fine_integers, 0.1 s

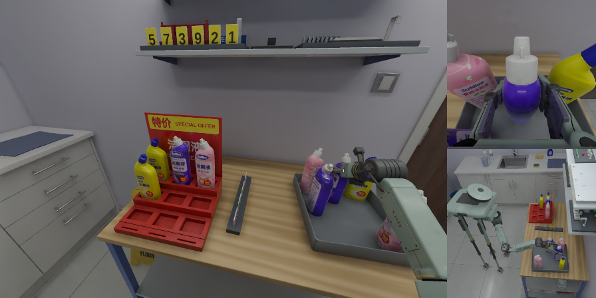R 965 -204 150, 81 13 -57, 15 -99 0, 51. Base. Camera 241 34 557, 83 33 -46, 37 -93 0
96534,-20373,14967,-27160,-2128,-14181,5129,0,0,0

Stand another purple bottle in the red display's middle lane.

96517,-20327,17467,-27136,-2184,-14170,3534,-3,4,0
